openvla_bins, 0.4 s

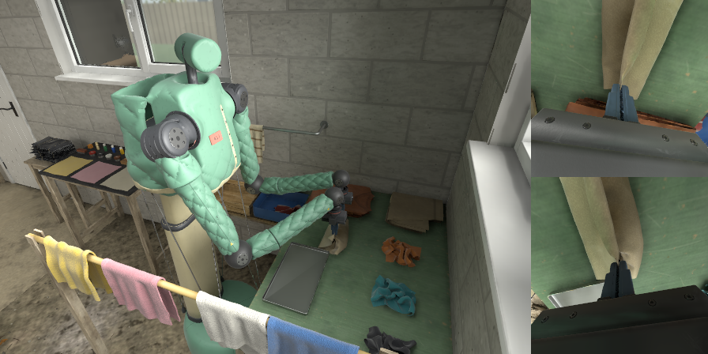R 338 267 1584, 13 86 50, 91 10 -40, 2. L 401 186 1713, 13 86 50, -91 -10 40, 2. Base. Camera 1974, -6 -85 -53

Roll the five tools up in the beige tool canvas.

141 137 127 129 125 133 8 141 136 127 131 125 132 8 128 128 128
